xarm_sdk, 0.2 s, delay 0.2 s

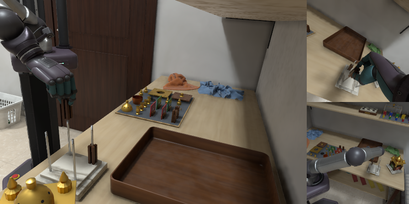R 642 6 225, -6 16 -98, 80 60 6, 6, tips 16 33 124, 16 62 125, 7 45 62, -10 43 56, -22 41 51. Camera 1263 -113 472, -77 52 -37, 53 84 8
arm.set_servo_cartesian([641.8, 5.6, 225.4, 176.7, -9.5, 127.7])
arm.set_gripper_position(49)
arm.move_thumb(16.3, 33.0, 124.2)
arm.move_index(16.3, 61.7, 125.3)
arm.move_middle(6.9, 45.2, 62.4)
arm.move_ring(-10.3, 42.8, 56.1)
arm.move_little(-22.0, 41.5, 50.9)

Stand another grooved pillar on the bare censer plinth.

arm.set_servo_cartesian([641.8, 5.6, 215.7, 176.7, -9.3, 127.9])
arm.set_gripper_position(0)
arm.move_thumb(18.3, 49.1, 119.1)
arm.move_index(18.4, 45.9, 119.1)
arm.move_middle(6.9, 44.7, 62.7)
arm.move_ring(-10.7, 42.3, 55.8)
arm.move_little(-21.6, 41.5, 50.8)
